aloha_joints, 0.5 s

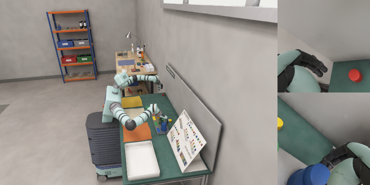R joints 57 92 -29 118 93 -89 85, 546 -352 80, 0 0 -100, 98 -21 0, 38, tips 12 12 104, 18 61 105, 3 62 105. L joints 94 70 -64 85 93 -110 116, 667 350 95, 0 0 -100, -70 -72 0, 48, tips 13 -9 105, 17 -70 105, 4 -70 105. Torso joints 124. Base. Camera 188 -1733 1131, 8 89 -45, 99 -12 -4
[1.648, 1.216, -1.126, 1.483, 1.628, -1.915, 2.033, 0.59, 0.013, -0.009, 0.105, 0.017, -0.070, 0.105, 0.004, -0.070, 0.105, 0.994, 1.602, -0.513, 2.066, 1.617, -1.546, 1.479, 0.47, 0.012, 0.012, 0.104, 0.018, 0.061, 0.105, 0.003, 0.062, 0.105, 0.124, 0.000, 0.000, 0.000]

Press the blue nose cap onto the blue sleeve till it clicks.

[1.648, 1.215, -1.126, 1.482, 1.628, -1.914, 2.032, 0.59, 0.013, -0.009, 0.105, 0.017, -0.070, 0.105, 0.004, -0.069, 0.105, 0.997, 1.600, -0.514, 2.065, 1.620, -1.550, 1.480, 0.60, 0.013, 0.005, 0.105, 0.018, 0.069, 0.105, 0.003, 0.069, 0.105, 0.124, 0.000, 0.000, 0.000]
